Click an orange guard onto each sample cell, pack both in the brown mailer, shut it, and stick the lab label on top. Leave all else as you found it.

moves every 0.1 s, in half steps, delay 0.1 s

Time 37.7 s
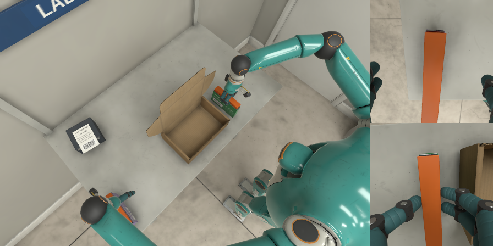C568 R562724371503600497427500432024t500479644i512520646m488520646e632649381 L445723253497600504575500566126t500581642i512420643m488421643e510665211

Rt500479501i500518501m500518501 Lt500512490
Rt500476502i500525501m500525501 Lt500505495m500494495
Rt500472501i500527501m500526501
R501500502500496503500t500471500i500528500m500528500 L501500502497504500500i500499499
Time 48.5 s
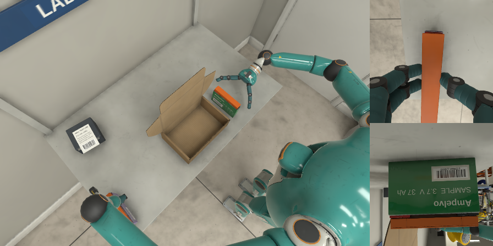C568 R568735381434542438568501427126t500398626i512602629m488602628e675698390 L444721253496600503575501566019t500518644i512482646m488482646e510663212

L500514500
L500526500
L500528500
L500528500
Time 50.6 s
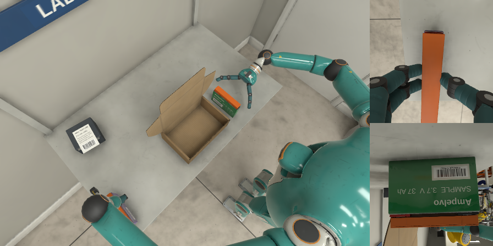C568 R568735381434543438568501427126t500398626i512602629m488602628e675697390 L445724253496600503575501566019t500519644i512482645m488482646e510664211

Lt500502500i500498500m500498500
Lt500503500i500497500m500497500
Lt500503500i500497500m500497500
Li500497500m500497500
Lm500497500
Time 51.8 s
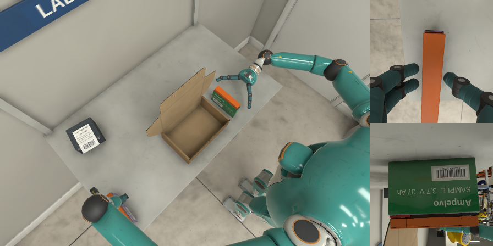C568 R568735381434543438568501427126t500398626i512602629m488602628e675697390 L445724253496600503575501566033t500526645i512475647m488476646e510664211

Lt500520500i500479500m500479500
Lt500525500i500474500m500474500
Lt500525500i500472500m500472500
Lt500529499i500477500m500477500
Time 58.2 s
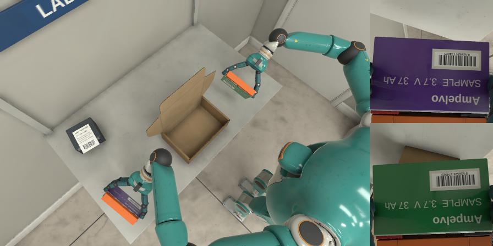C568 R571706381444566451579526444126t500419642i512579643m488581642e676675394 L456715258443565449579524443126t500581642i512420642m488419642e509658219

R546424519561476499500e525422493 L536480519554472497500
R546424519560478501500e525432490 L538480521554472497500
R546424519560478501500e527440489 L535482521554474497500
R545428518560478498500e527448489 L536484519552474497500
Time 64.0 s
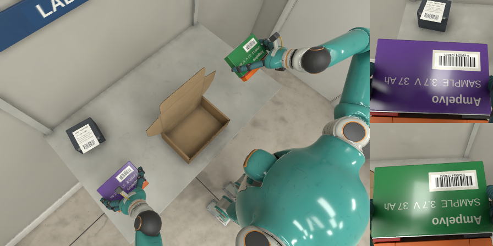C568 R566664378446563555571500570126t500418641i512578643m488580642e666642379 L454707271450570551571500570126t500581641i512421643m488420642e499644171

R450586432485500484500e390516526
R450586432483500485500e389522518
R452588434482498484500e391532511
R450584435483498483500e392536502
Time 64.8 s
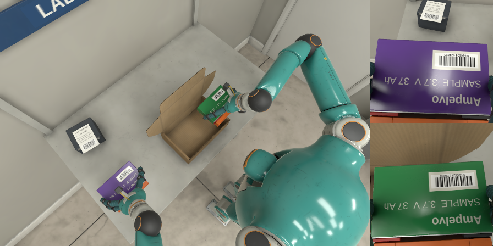C568 R543704350464586537570499571126t500418641i512578644m488579642e618655383 L454707271450570551571500570126t500581641i512421643m488420642e499644171

R422540447e409526463
R432524460e430516467
R452510472e453508474
R476500486e479502486
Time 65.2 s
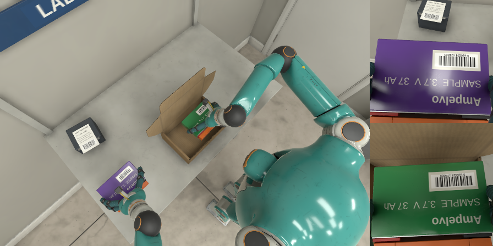C568 R527713340466588535570499571126t500417641i512578644m488579642e598662376 L454707271450570551571499570126t500581641i512421643m488420642e499644171

R493496495498498501500e495498497
Re503498500
hold
hold
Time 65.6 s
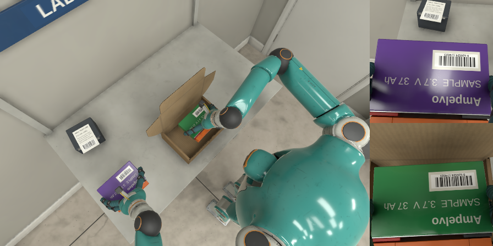C568 R525714339466588534570499571126t500417641i512578644m488579642e595663374 L454707271450570551571499570126t500581641i512421643m488420642e499644171

R502516499 Li500523507
R500538503
R497562505t500527509i500472507m500484506
R494574505
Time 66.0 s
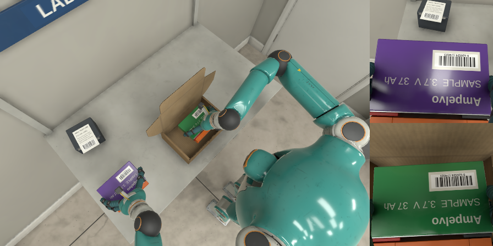C568 R525720339466588534570500571126t500417641i512578644m488579642e595665374 L454707271450570551571499570126t500581641i512421643m488420642e499644171

R495578504
R497574505
R498562501500500500500
R500550500
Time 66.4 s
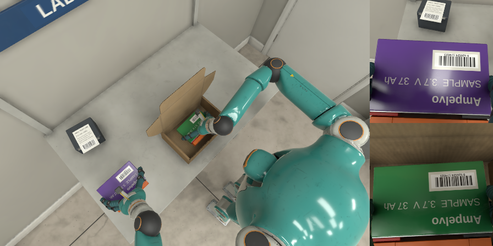C568 R523738341466588534570499571126t500417641i512578644m488580642e595675374 L454707271450570551571499570126t500581641i512421643m488420642e499644171

R502534499
R503522500
R502508499
hold
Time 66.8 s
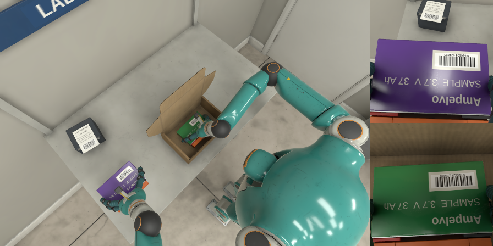C568 R523745341466588534570499571126t500417641i512578644m488580642e595681373 L454707271450570551571499570126t500581641i512421643m488420642e499644171

hold
hold
R502500499t500514505i500486504m500492503
Rt500500499i500500501m500500501
Rt500499499i500502499m500501499
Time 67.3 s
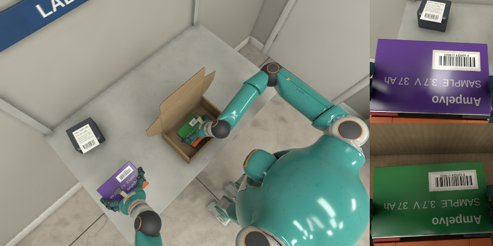C568 R523746341466588534570499571126t500417641i512578643m488580642e595681373 L454707271450570551571499570126t500581641i512421643m488420642e499644171

Rt500498499i500503498m500502498
Rt500497498i500503497m500503497
Rt500491493i500508494m500510494
Rt500493495i500508495m500510494
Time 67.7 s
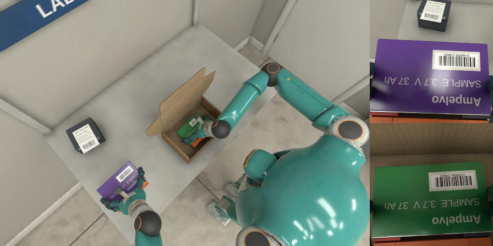C568 R523746341466588534570499571126t500414639i512581642m488582640e595681373 L454707271450570551571499570126t500581641i512421643m488420642e499644171

Rt500496497m500506496
R503486500i500504498m500501500
R502466499501500502500t500501501m500499501
R502438499503500503500t500506505i500493505m500493506 L512494506500500500500
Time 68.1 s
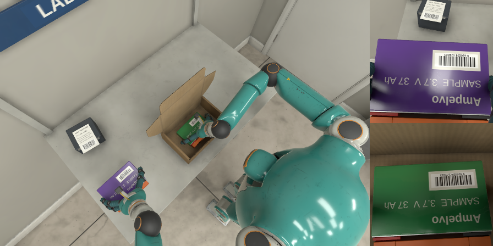C568 R523745341466588534570499571126t500408634i512588637m488591635e595681373 L454707271450570551571499570126t500581641i512421643m488420642e499644171

R503414497504500505500t500510507i500489507m500488508 L529494520499500498500
R513398500498502507500t500511508i500489508m500488508 L551494538495500497500
R526390510489504506500t500511507i500489506m500487507 L571494556492500493500
R544394526472508507500t500510505i500489504m500488504e575446542 L588496568492500491500
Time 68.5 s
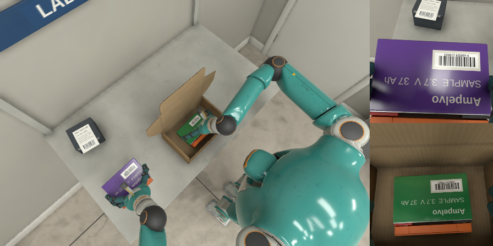C568 R524728340463586535570502571126t500417640i512581643m488581642e596672375 L460707275451572550571500570126t500581641i512421643m488420642e496645174

R565404543455512508500t500510503i500488502m500488502 L596494574492498491500
R579418554443516510500t500508501i500489501m500489501 L596494574491498492500
R585424558439516510500t500505500i500488500m500488500 L597492576491500492500e444528632
R577432561436516510500t500504500i500488500m500488500 L597494573491500492500e459516643
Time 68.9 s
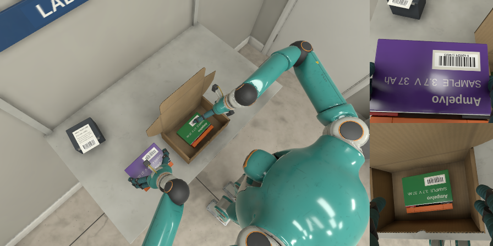C568 R536707348459591512575526561120t500429646i512567647m488566647e620664385 L479707290456578544570499571126t500581641i512421643m488420642e482653194

R564436564436518510500t500510500i500488500m500488500 L597496573491500492500e474514652
R548444569433518510500t500510500i500488500m500488500 L596498574490500490500e488512654
R532448575435516511500t500510500i500488500m500488500 L596496574491500492500e505508653
R513454580436516510500t500508500i500488500m500488500 L593498577492500491500e521504645
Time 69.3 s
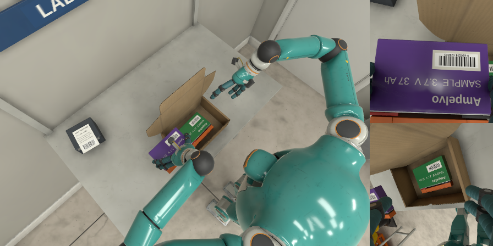C568 R550693360451584475578554532096t500438646i512552647m488552647e649664387 L499707306461584538570500571126t500581641i512421643m488420642e475657226

R498458581436516510500t500508500i500495500m500495500 L587502579494500492500e532504633
R480468578439516510500t500509500i500495500m500496500 L576508582495500494500e541508621
R462476571448514509500t500510500i500498500m500498500 L562514584e544510603
R452484552464510506500t500510500 L546514576e541510580
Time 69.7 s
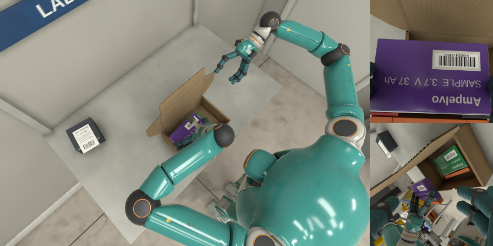C568 R550684377441561447574566493077t500448646i512543647m488543647e653671387 L518709323466588533570500572126t500581641i512421643m488420642e481659256

R448498524484506503500t500505500i500493500m500493500 L531512557e532510556
R460502504t500500499i500499500m500499500 L518504535i500522507m500524508e519504531
R482502499t500504500i500497500m500497500 L506498513e507500512
Rt500502500i500503500m500502500 Le500498500
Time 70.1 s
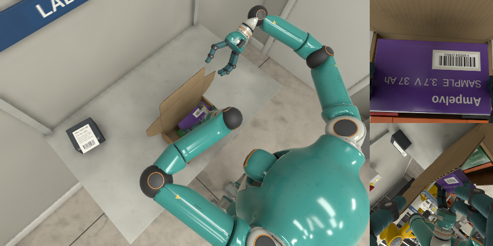C568 R540682384437550441572566479065t500456646i512538647m488538647e642674388 L525713337466588533570500572126t500581641i512421643m488420642e489661269

Ri500502500m500502500
R502498499
hold
hold
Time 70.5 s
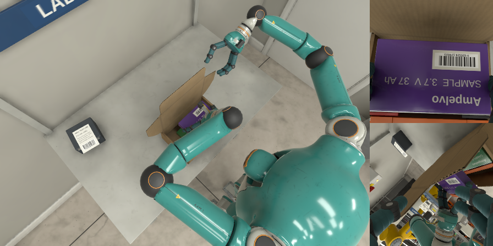C568 R540682384437550441572566479065t500458646i512540647m488540647e641674388 L525713337466588533570500572126t500581641i512421643m488420642e488661269

hold
L500496500
hold
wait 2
L498518501
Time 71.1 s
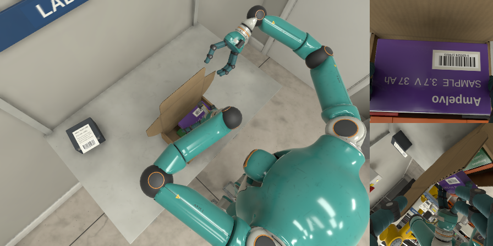C568 R540682384437550441572566479065t500458646i512540647m488540647e641674388 L525713337466588533570500571126t500581641i512421643m488420642e488661269

L494544505499500498500
L489570509
L488578510
L492574506500502500500
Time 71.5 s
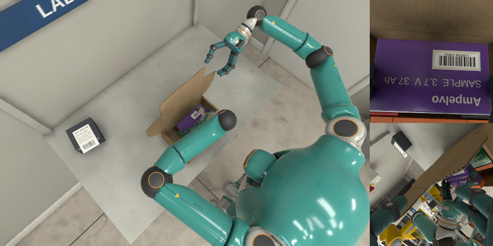C568 R540682384437550441572566479065t500458646i512540647m488540647e641674388 L523725339467588533570500572126t500581641i512421643m488420642e488667269

L498558504
L501540502
L502528499
L502512499
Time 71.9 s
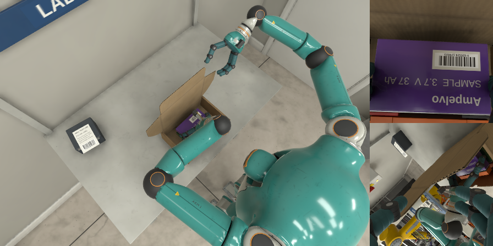C568 R540682384437550441572566479065t500458646i512540647m488540647e641674388 L522737340467588533570500571126t500581641i512421643m488420642e488675269

hold
hold
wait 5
L500498500t500486506i500511504m500512505
Lt500501500i500500501m500500501
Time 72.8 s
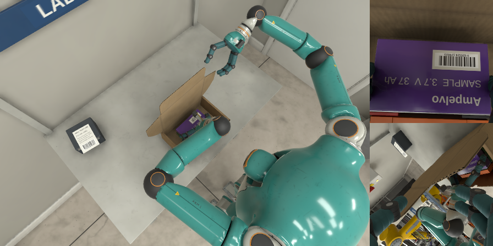C568 R540682384437550441572566479065t500458646i512540647m488540647e641674388 L522738340467588533570500571126t500581641i512421643m488420642e488677269

Lt500501499i500498499m500499499
Lt500502498i500497498m500497498
Lt500503497i500496497m500496497
L502502499t500510493i500491494m500490494
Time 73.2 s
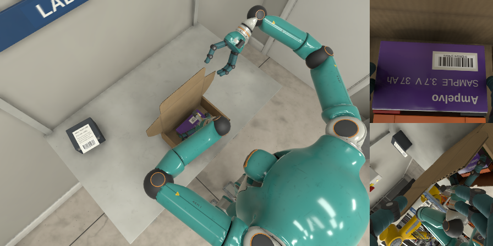C568 R540682384437550441572566479065t500458646i512540647m488540647e641674388 L522738340467588533570500571126t500583640i512419642m488418641e488676269

Lt500508495i500493495m500492495
Li500495496m500496497
Lt500501499
Li500498499
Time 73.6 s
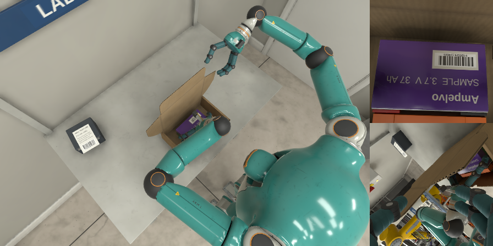C568 R540682384437550441572566479065t500458646i512540647m488540647e641674388 L522738340467588533570500571126t500592635i512412637m488410636e488677269

L500488500t500499501
L502468499501500502500
R492498491 L503440495504498505500t500494505i500507505m500506505
R477500475501498502500 L501414489507498505500t500488508i500512508m500510507
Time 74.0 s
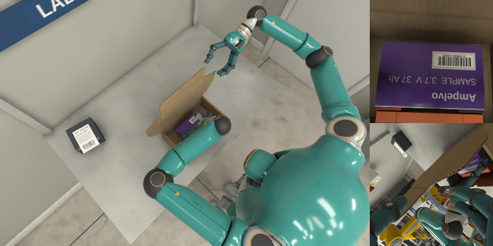C568 R540682384437550441572566479065t500458646i512540647m488540647e641674388 L522735340467588533571500571126t500591635i512410636m488410636e488675269

R459500459503498503500 L489402473509496495500t500487508i500512508m500510507
R449500449504498505500 L467406447512492480500t500488507i500512507m500511507
R449500446508496507500 L449420423514490466500t500491504i500512504m500511505
R457500450512492511500 L435436406515488457500t500492502i500512502m500511503e442478326
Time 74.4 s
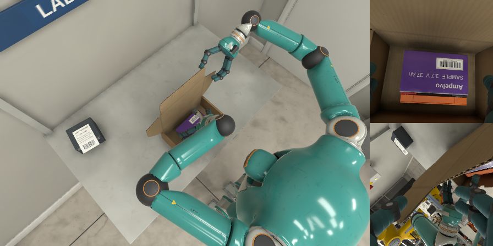C568 R532682377436550441571568481065t500458646i512540647m488540647e637675387 L520716333469587538568492573126t500578643i512422644m488420643e483665260

R471502464519488518500 L427446400517486451500t500494501i500511501m500511502e461482298
R488504479527484524500 L423450401516486446500t500496500i500512500m500513500
R498506488531482529500 L414454415516484443500t500496500i500512500m500512500
R502506490531480529500 L403452437516484441500t500491500i500511500m500511500
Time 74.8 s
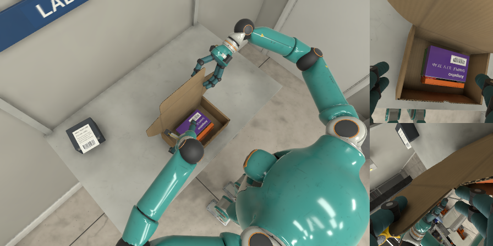C568 R526683368435550443563578497065t500458646i512540647m488540647e633677387 L506703313496588547552461576117t500570646i512437647m488435647e475661219

R504506489534480529500 L392452458518484439500t500490500i500511500m500512500
R508510488535484528500 L382456477520482438500t500491500i500505500m500505500
R508514488538488528500 L377466497519482441500t500492499i500505500m500505500
R508520488541488529500t500501500 L376474515519484444500t500492499m500503500
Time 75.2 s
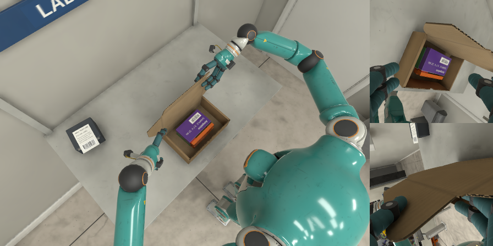C568 R527684366432550446544586525065t500458646i512540647m488540647e636680387 L484693303526575560518435573093t500559646i512450647m488449647e480661195

R507528487541488529500 L390486542515488455500t500495500i500501500m500501500
R507536487541492526500t500502500i500503500 L413500570510492471500t500495501i500507500m500508500
R503546487536496520500t500503500 L442512588504496486500t500499500i500501500m500502500
R500552490528504513500i500506501 L469522592t500497500i500503500m500503500
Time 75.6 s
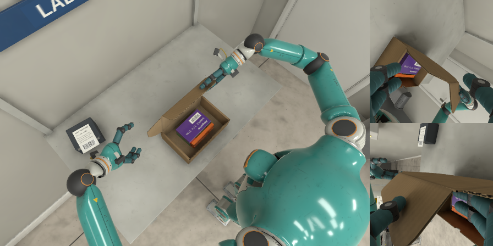C568 R529688364425550456524582552065t500456645i512536646m488540647e643683387 L461688311542556571489425565083t500552646i512452647m488451647e476671208

R497554493518510506500t500505500i500506501 L498526587i500497500m500498500
R495550497506516501500i500505500 L528528570i500498500
R493538498499516498500t500506500i500504500 L549526545e501506507
L559522516
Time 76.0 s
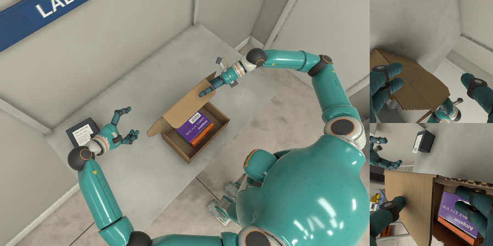C568 R529697363419549468523576561067t500457645i512541647m488540647e648686386 L460694329543555572487425565079t500550646i512453647m488453647e475675225

Rt500504500i500501500m500499500 L555516492
Rt500505500i500496500m500497500 L548514474
Rt500506500i500494500m500495500 L549510468
L553504473
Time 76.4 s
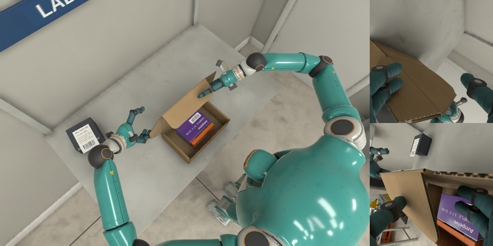C568 R528699362418549470525577559066t500457645i512543647m488539647e649686386 L471698328542555572487425565080t500549646i512453647m488453647e475676218

L554498487
R498506501t500503500i500500499m500501500 L552492504
R505500506t500502500i500501500 L548486515m500498500
R518488516t500501500i500502500m500502500 L542482520m500499500
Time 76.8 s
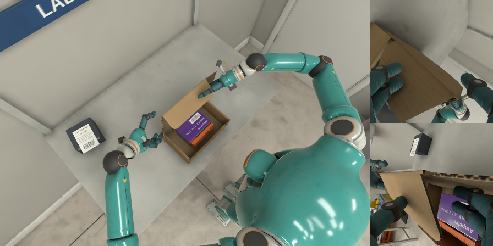C568 R528699362418549470524577559061t500459645i512538647m488536647e649686386 L482698325542556572487425565080t500549646i512453647m488452647e475674212

R534474526t500501500i500502500m500504500 L529484517
R549462535i500502500 L516490510
R555458543497502497500 Lm500502500
R556454547495504497500 Lm500503500
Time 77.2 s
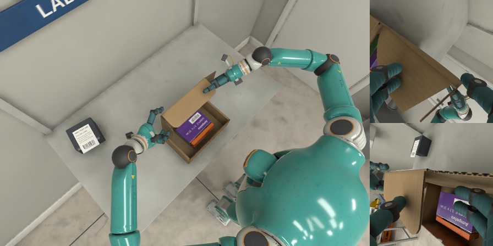C568 R535694367418550471525576559065t500457645i512540646m488539647e655683385 L489695328542556572487425565081t500549646i512453647m488449646e475673214

R555458556485506491500t500502500 Lm500504500
R556464570475510484500 Lm500505500
R547476580464514480500t500499500i500501500m500501500
R532490585457518475500 Lm500505500
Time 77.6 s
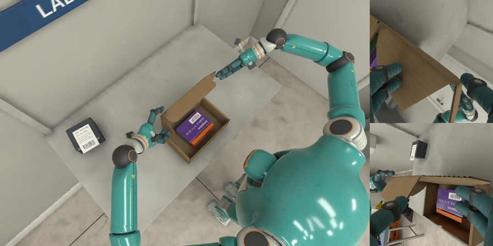C568 R547685379420552470533580550064t500459645i512540647m488540647e664677384 L489695328542555572487425565081t500549646i512453647m488450646e475673214

R507508582455520472500t500496500i500503500m500504500
R477526577455520472500t500497500i500503500
R454542568457518475500t500495500i500505500m500505500 Lm500504501
R444548558462516479500m500504500
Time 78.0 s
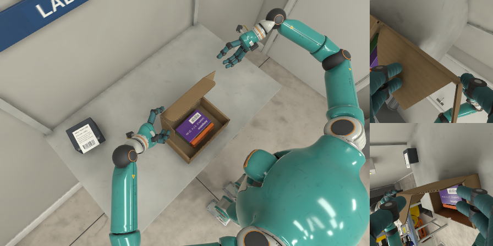C568 R549686397425555462553583516069t500456645i512542647m488543647e656676386 L489695328542556572487425565080t500549646i512453647m488451646e475673214

R448544547471514483500t500496500i500505500m500504500 Lm500504501
R458534537479512486500i500503500
R473522524487508490500 Lm500503500
hold
